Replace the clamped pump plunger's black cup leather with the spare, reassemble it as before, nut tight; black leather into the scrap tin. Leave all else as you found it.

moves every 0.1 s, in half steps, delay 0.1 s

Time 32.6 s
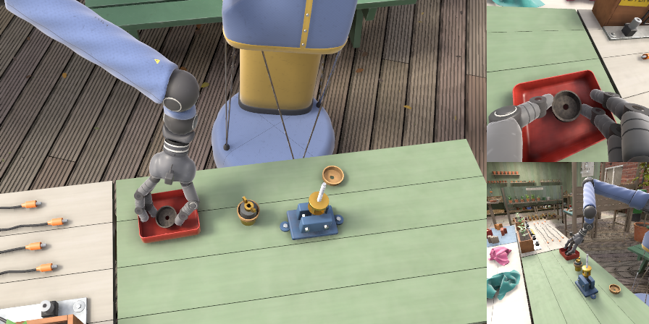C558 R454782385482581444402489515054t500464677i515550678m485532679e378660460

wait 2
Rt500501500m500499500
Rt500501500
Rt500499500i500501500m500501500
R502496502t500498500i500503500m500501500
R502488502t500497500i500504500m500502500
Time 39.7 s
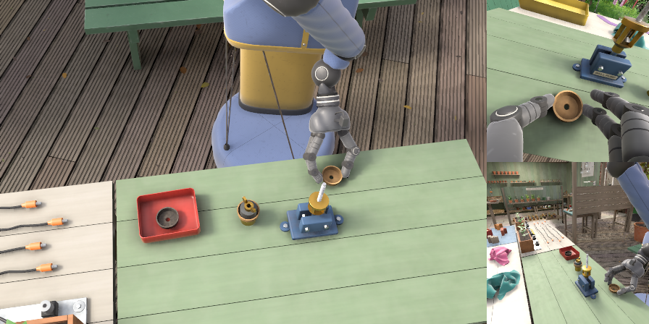C558 R563782419511564424404485474054t500465677i515550678m485534679e522639433

R500442502e485420541
R502420502e463408544
R500406500e430414533
R495396492500498500500e396420525
R491396483500496500500e376428521
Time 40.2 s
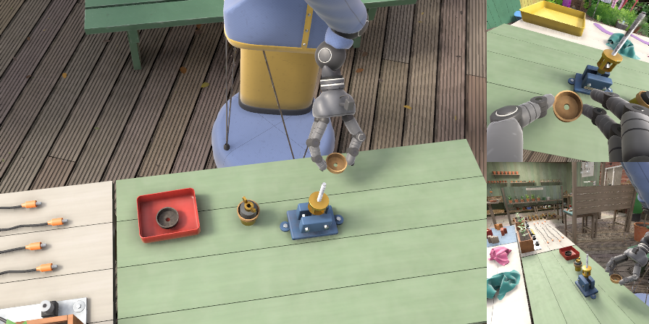C558 R562763419511564424405485474054t500465677i515550678m485534679e510617444

R486398471500494500500e357440516
R481404461500492500500e344450517
R476412448500488500500e340458525
R474422444500486500500e336478519
R472430438500486500500e329504508
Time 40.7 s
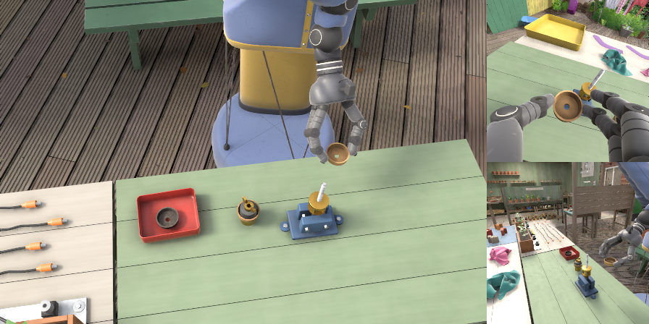C558 R557739407517564425407485466054t500465677i515550678m485534679e472604450

R469438434500486500500e327526504
R469442430500484500500e337534507
R470446436500484498500e355536512
R474456444498486498500e381538510
R479474454498490500500e412540504
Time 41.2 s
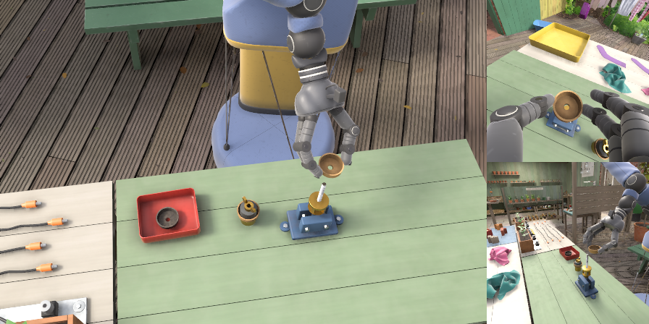C558 R549725390527564428412485454054t500465677i515550678m485534679e435610453

R488498469500492500500e442538494
R495520484
R498524494
R502518500
R502508502
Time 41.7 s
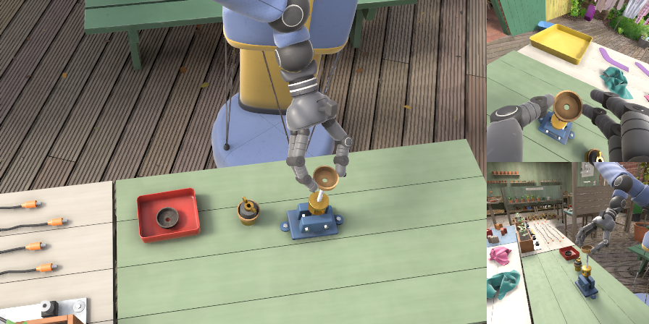C558 R547728385529564429414486451054t500465677i515550678m485534679e428616451

hold
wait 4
R504496502
hold
R504498502
R504498502
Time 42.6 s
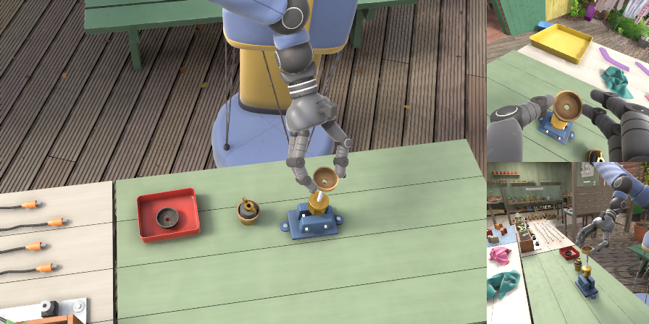C558 R547728385529564429414486451054t500465677i515550678m485534679e428617451

hold
hold
R504502504
R504510504
R504518504498500502500
R504524504
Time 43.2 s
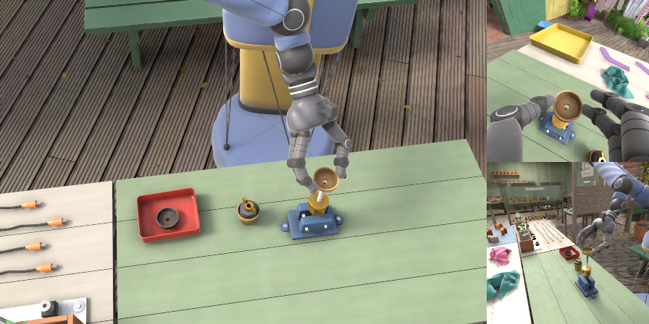C558 R547731385529564429414485451054t500465677i515550678m485534679e429617449

R504530504
R504540502
R504552502e504536470
R502564502e506544466
R502564502e504546466
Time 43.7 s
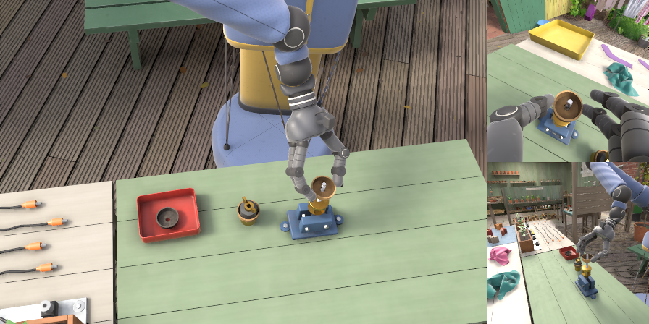C558 R547743386529564429414485451054t500465677i515550678m485534679e432625442

R502550502e502540472
R502532502e499528482
R504518502e495520488
R504506502e492512493
hold
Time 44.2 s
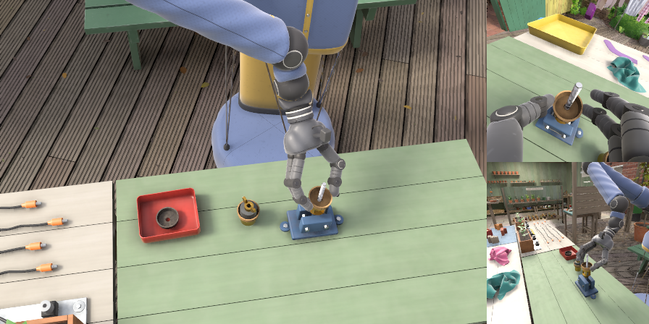C558 R547752386529564429414485451054t500465677i515550678m485534679e434630438

hold
Rm500487497
Rt500503499m500494499
Rt500499500m500501500
Rt500498500i500502500m500502500
R502498502t500497500i500504500m500502500
R500490506t500496500i500505500m500503500
R499480512t500487500i500509500m500513499
R497464518t500487500i500508500m500513499
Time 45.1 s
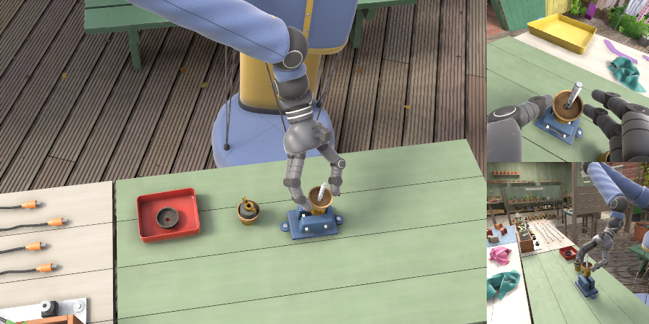C558 R547751386529564429414485451063t500460677i515554678m485539679e434629439

R493456520i500504500m500509499
R483464515500504502500i500499499
R467476508500506502500i500496500e482478523
R447492506500508504500i500494500e466488524
R423500509498508504500i500493500e446500526
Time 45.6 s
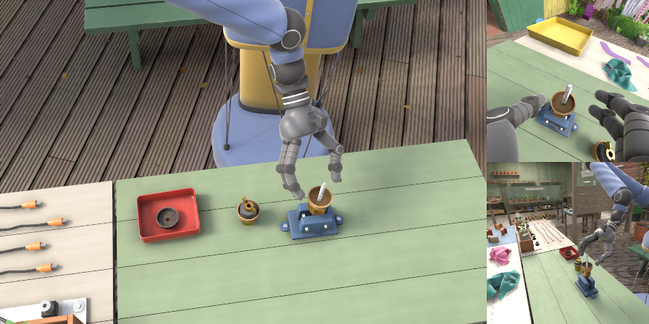C558 R541743389527564428413484454082t500449677i515557678m485550678e429622446

R407506512498510504500i500494500
R397506511498512504500
R399516513500512506500e430516529
R405524511498512506500e438520524
R427540509498510506500e452534505
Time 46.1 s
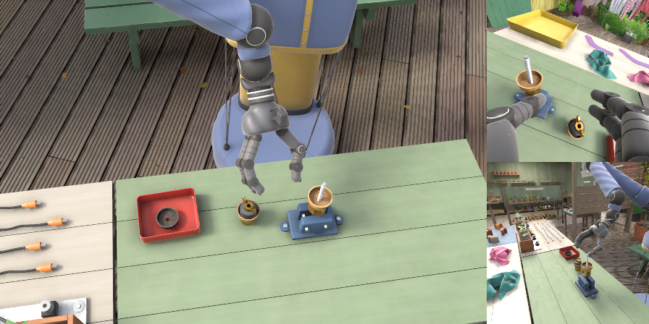C558 R513747392517563424409480463079t500449677i515550678m485550678e411625453

R449558506e453568485
R474560504500504502500e460586469
R488550503e474574470
R500530502e489544481
R504512502
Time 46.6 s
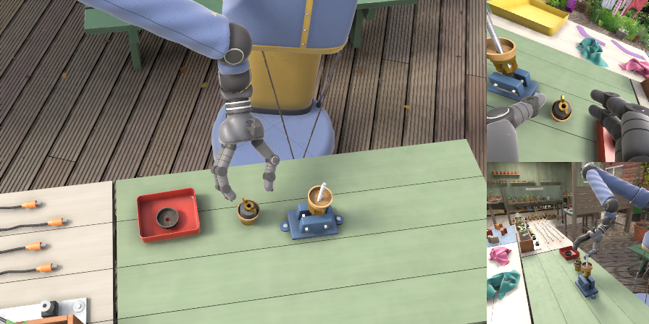C558 R505760392514563424409478466079t500449677i515550678m485550678e405640448

R504502502
hold
R502498502
hold
hold
hold
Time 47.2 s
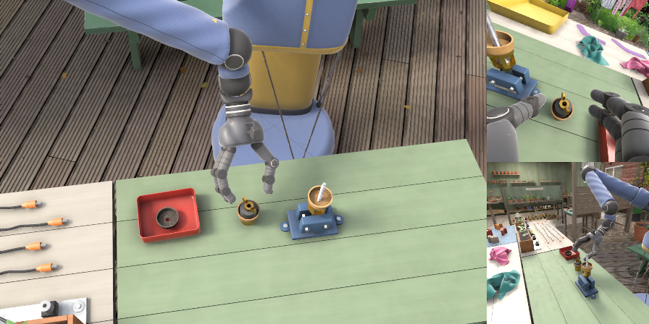C558 R505761393514563424409478466079t500449677i515550678m485550678e405641448

R502504500
R502516498
R502536494
R505552492
R503564490e492566473
R503570490e486572477
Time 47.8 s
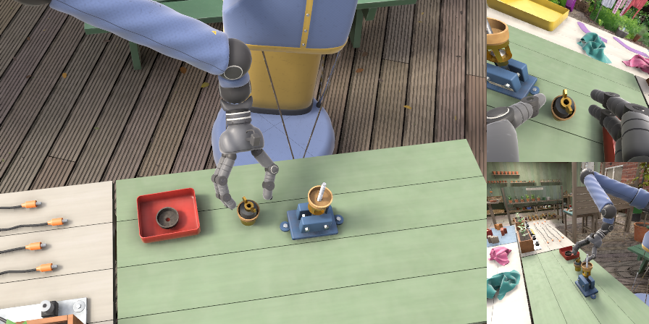C558 R506770391513563424409478466079t500449677i515550678m485550678e405651442

R502560494e471588484
R502546496e458596493
R502526498e466570500
R502512502e480536503
R504500502e486516505
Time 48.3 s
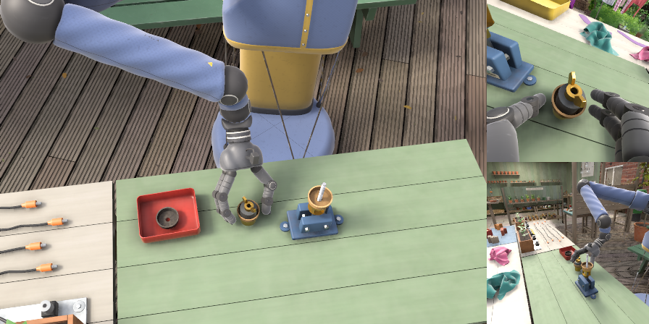C558 R505783389513563424409478466079t500449677i515550678m485550678e400666439

Re488512505
hold
hold
hold
Rt500513500m500489500
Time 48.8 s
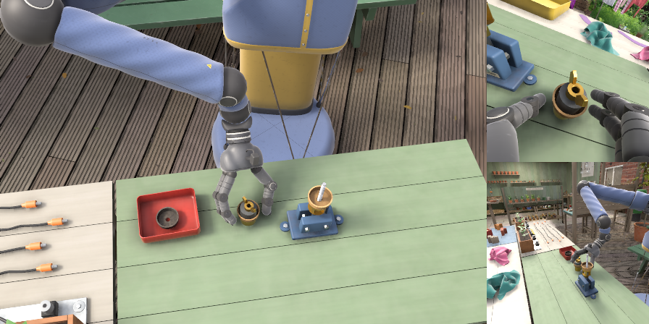C558 R506783389513563423409478466079t500449677i515550678m485550678e400667439

Rt500520500m500486501
Rt500520500m500487501
Rt500513499m500487500
Rm500486499
Rt500508499m500488499
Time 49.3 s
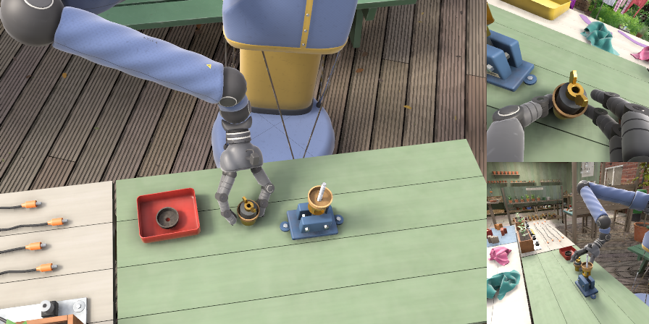C558 R506783389514563424409478466048t500469677i515550678m485530679e400667439

Rt500509498
Rt500511498m500491499
Rt500511497m500486497
Rt500511496m500483496
Rm500482494
